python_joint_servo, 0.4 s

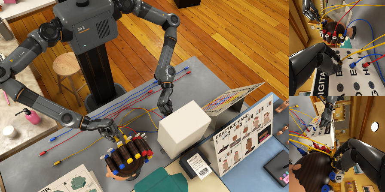R joints 54 81 -73 104 14 11 22, 659 -196 295, 74 15 -65, 11 94 34, 0, tips 15 34 123, 24 56 125, 6 45 63, -14 43 56. L joints 36 58 -60 103 10 -17 6, 656 122 182, 74 5 -67, -25 95 -21, 0, tips 18 -34 123, 24 -56 124, 6 -45 64, -14 -43 56. Torso joints 711. Camera 1031 -275 1196, -45 29 -84, 56 83 -1
right.servo_j([0.939, 1.421, -1.279, 1.815, 0.238, 0.190, 0.388])
right.gripper.move(0.000)
right.move_thumb(0.015, 0.034, 0.123)
right.move_index(0.024, 0.056, 0.125)
right.move_middle(0.006, 0.045, 0.063)
right.move_ring(-0.014, 0.043, 0.056)
left.servo_j([0.630, 1.008, -1.044, 1.797, 0.167, -0.298, 0.098])
left.gripper.move(0.000)
left.move_thumb(0.018, -0.034, 0.123)
left.move_index(0.024, -0.056, 0.124)
left.move_middle(0.006, -0.045, 0.064)
left.move_ring(-0.014, -0.043, 0.056)
torso.move(0.711)

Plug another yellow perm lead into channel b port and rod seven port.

right.servo_j([0.962, 1.400, -1.302, 1.781, 0.236, 0.202, 0.395])
right.move_thumb(0.019, 0.044, 0.120)
right.move_index(0.023, 0.046, 0.120)
right.move_middle(0.006, 0.045, 0.064)
right.move_ring(-0.013, 0.042, 0.056)
left.servo_j([0.639, 1.000, -1.049, 1.780, 0.172, -0.293, 0.094])
left.move_thumb(0.023, -0.056, 0.114)
left.move_index(0.022, -0.035, 0.114)
left.move_middle(0.006, -0.044, 0.064)
left.move_ring(-0.013, -0.043, 0.056)
